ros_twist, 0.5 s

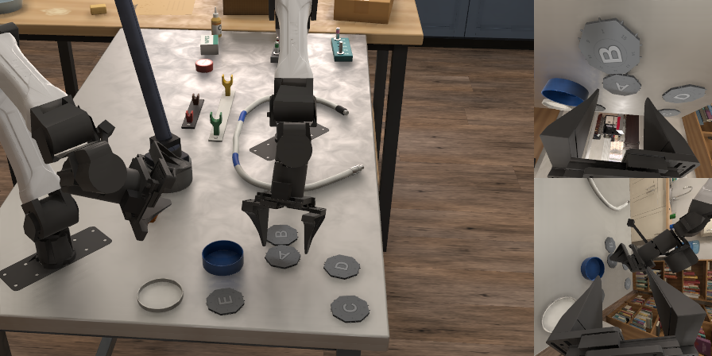R 229 -148 169, 30 83 -48, 26 42 87, 75. L 347 -4 29, 25 -44 -86, 88 47 1, 75. Camera 1070 -743 838, -61 58 -54, 70 72 -1

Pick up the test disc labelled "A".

right_twist: {linear: {x: 0.000, y: 0.000, z: 0.000}, angular: {x: 0.00, y: 0.00, z: 0.00}}
right_gripper: {position: 0.075}
left_twist: {linear: {x: -0.006, y: -0.004, z: -0.030}, angular: {x: 0.01, y: 0.02, z: -0.03}}
left_gripper: {position: 0.075}
